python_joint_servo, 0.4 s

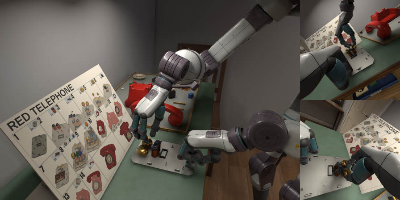R joints 46 27 -41 104 23 -72 25, 714 -66 59, 5 -1 -100, 94 33 4, 20, tips 20 37 154, 34 77 155, 9 78 155. L joints 34 40 -41 112 35 -44 10, 625 79 24, 20 -17 -96, -75 60 -27, 0, tips 30 -54 100, 25 -63 155, 8 -54 93. Torso joints 523. Base. Camera 924 523 503, -31 -84 -44, -94 34 1
right.servo_j([0.811, 0.469, -0.709, 1.808, 0.404, -1.262, 0.439])
right.gripper.move(0.020)
right.move_thumb(0.020, 0.037, 0.154)
right.move_index(0.034, 0.077, 0.155)
right.move_middle(0.009, 0.078, 0.155)
left.servo_j([0.599, 0.705, -0.718, 1.963, 0.606, -0.776, 0.172])
left.gripper.move(0.000)
left.move_thumb(0.030, -0.054, 0.100)
left.move_index(0.025, -0.063, 0.155)
left.move_middle(0.008, -0.054, 0.093)
torso.move(0.523)
base.move(0.000, 0.000, 0.000)

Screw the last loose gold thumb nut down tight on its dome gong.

right.servo_j([0.963, 0.569, -0.797, 1.626, 1.099, -1.099, -0.389])
right.gripper.move(0.019)
right.move_thumb(0.021, 0.037, 0.153)
right.move_index(0.034, 0.078, 0.155)
right.move_middle(0.009, 0.078, 0.154)
left.servo_j([0.601, 0.702, -0.723, 1.954, 0.605, -0.779, 0.168])
left.move_thumb(0.030, -0.055, 0.100)
left.move_index(0.024, -0.067, 0.155)
